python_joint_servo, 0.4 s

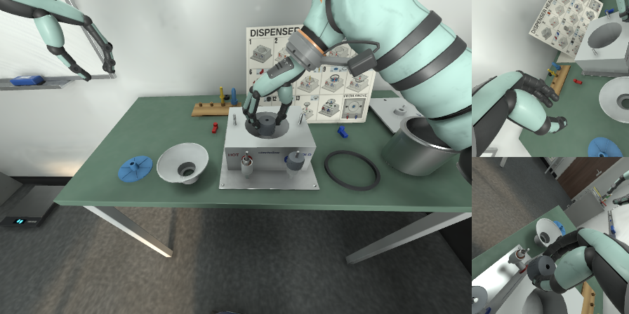R joints 104 39 -43 80 142 -109 0, 543 7 182, 0 0 -100, -22 98 0, 29, tips 13 17 104, 19 58 105, 5 59 105. L joints 103 95 -42 100 138 -105 47, 529 312 286, 0 0 -100, -91 42 0, 26, tips 12 -20 104, 21 -58 106, 5 -59 106. Torso joints 101. Base. Camera 257 16 393, 65 14 -75, 15 -99 -5
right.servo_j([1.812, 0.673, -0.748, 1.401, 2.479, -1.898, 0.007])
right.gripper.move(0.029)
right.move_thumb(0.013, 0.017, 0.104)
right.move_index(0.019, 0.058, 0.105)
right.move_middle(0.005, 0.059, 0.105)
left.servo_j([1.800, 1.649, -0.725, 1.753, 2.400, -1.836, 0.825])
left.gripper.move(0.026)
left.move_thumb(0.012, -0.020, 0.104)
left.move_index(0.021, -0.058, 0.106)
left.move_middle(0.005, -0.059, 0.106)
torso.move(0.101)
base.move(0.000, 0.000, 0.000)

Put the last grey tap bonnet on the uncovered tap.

right.servo_j([1.798, 0.553, -0.765, 1.384, 2.555, -1.962, -0.126])
right.gripper.move(0.014)
right.move_thumb(0.013, 0.031, 0.101)
right.move_index(0.019, 0.053, 0.104)
right.move_middle(0.005, 0.052, 0.103)
left.servo_j([1.800, 1.648, -0.725, 1.754, 2.400, -1.836, 0.826])
